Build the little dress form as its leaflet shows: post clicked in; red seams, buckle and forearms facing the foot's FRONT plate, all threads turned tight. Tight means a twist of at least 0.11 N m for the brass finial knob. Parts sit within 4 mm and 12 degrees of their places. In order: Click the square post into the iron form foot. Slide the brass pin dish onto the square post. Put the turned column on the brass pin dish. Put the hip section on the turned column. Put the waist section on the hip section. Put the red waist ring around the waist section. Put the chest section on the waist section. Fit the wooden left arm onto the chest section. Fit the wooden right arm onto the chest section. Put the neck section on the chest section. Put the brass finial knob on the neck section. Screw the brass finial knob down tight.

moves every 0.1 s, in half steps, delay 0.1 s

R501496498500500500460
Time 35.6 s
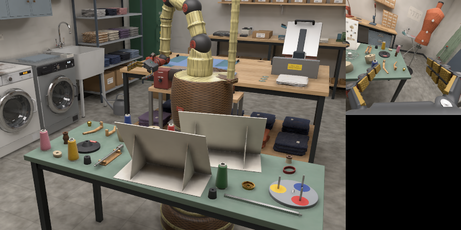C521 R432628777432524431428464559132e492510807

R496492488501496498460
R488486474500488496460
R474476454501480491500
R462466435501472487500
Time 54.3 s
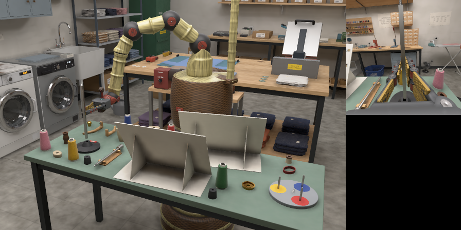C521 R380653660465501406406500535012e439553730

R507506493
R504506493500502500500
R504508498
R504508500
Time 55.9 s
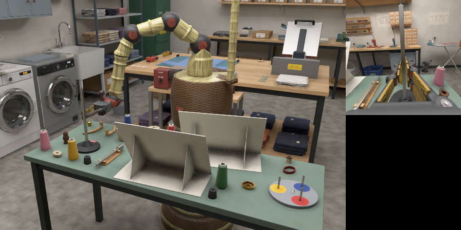C521 R380657659463501407407500537012e439557728

R504474500
R506478501
hold
hold
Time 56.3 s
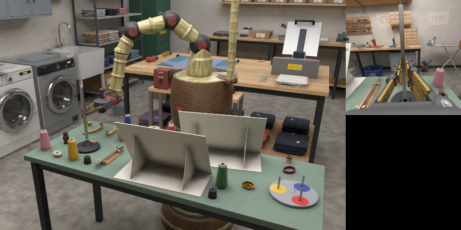C521 R380653659463501407407500537012e440553728

hold
hold
hold
hold
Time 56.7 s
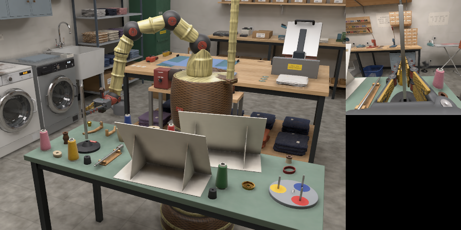C521 R380653659463501407407500537012e440553728

hold
R503500499
R503506499499502502500
R502510501
R502512501
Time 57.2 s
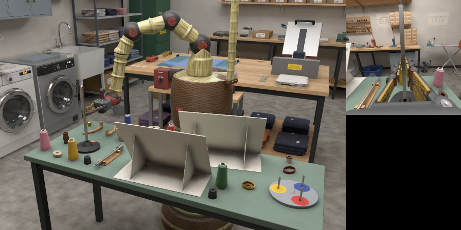C521 R380655659462501407407499538012e439554728

R502508501
R504504500
R504502500
R504502500
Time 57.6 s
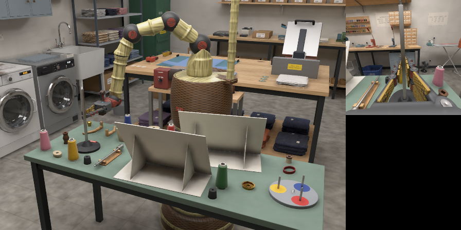C521 R380657659462501407407499538012e439557728

R503502499
R502502501
hold
hold
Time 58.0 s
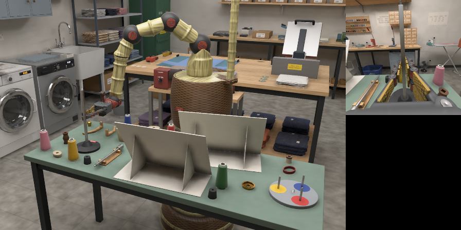C521 R380659659462501407407499538012e439558728

R503496499
hold
R503498499
R503508499
R503518499
R503520499
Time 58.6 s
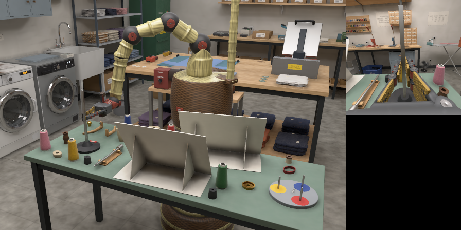C521 R380661659462501407407499538012e439559728

R502516501
R504512500
R504510500
R504514500
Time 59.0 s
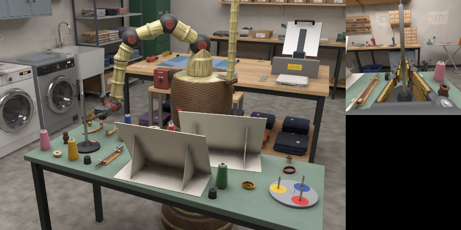C521 R380664659462500407407499538012e438563728

R503518499
hold
hold
R503512499
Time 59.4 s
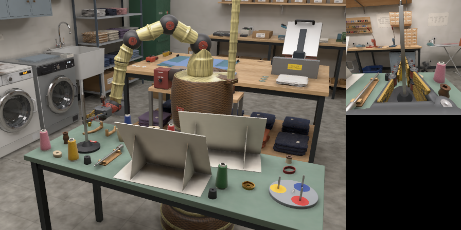C521 R380664659463498407407499537012e437566728

R503506499
R503502499
R503496499
R503492499
R503488499
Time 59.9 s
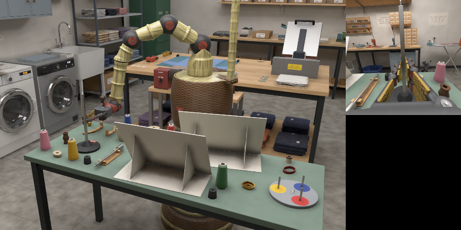C521 R380664659462499407407499538012e438565728

hold
Re483488497
hold
hold
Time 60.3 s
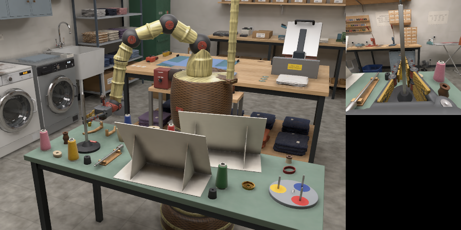C521 R380664659462501407407500538012e437563728

R502492501
R502494501500500500523
hold
hold
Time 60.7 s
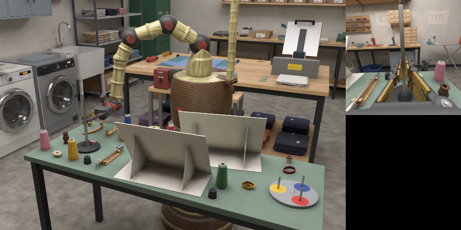C521 R380664659462501407407500538012e437563728

R503498499
hold
hold
hold
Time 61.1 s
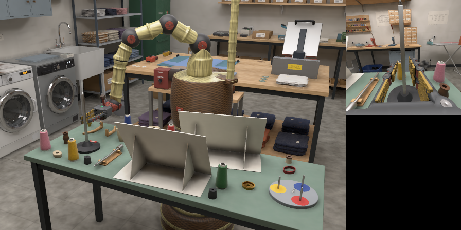C521 R380664659462501407407500538035e437563728

hold
R506496506
R513496522
R518492539500500500540
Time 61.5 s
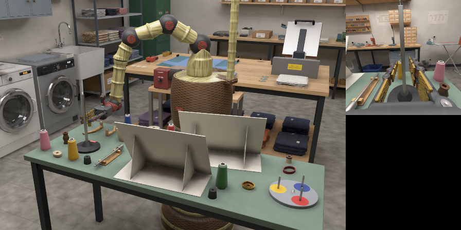C521 R381664660462501407407500538035e437563728

R523472551500500500540
R525446551500500500540
R518416532499498502540
R508398510499498502540
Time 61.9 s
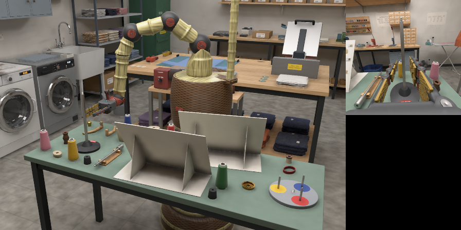C521 R385657670462501408408500539041e438556735

R503390499500498500539
R502388497
R501386498
R505388496
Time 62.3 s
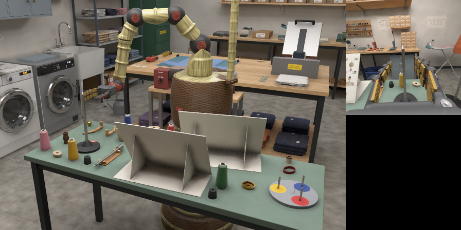C521 R385633671462501408408500538075e444535737

R511390486
R522398469500498500500
R536422445507488497500
R549446424512478491500
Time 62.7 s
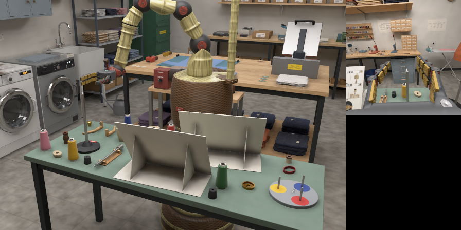C521 R388611666463502407407500537084e454515735

R555466414515476491500
R560482410514478492500
R561490408512480491500
R564492410513480489500
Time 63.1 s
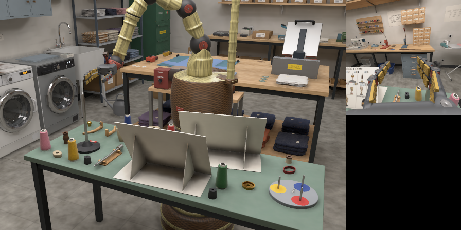C521 R400605646479515403402504522084e463504727

R567492414515478491500
R568492415514480492500
R572496417514480492500
R575496419513480494500
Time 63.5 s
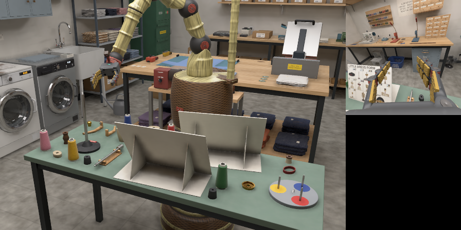C521 R414605627495526404401509508084e469499717

R577498423514482497500
R580500427515484498500
R582502431514484499500
R584504432514484499500
